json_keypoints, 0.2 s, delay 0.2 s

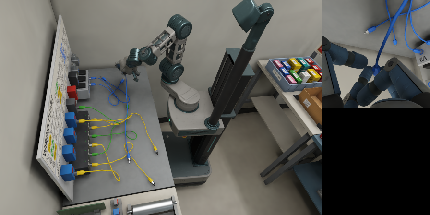R 439 -219 993, 26 -53 -81, 89 -19 41, 33, tips 0 -31 128, -24 0 98, 0 21 155, -21 0 155. Base. Camera 415 835 1916, -15 -62 -77, -99 12 10
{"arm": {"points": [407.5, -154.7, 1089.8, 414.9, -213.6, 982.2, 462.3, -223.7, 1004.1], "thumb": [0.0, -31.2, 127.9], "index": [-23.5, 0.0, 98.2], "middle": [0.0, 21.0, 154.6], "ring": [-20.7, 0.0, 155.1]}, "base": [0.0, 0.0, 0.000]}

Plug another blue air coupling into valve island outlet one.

{"arm": {"points": [380.2, -201.1, 1139.7, 397.7, -272.7, 1043.1, 431.3, -278.6, 1061.3], "thumb": [0.0, -31.3, 128.0], "index": [-23.4, 0.0, 98.4], "middle": [0.0, 10.1, 149.1], "ring": [-9.7, 0.0, 149.5]}, "base": [0.1, 0.0, 0.000]}
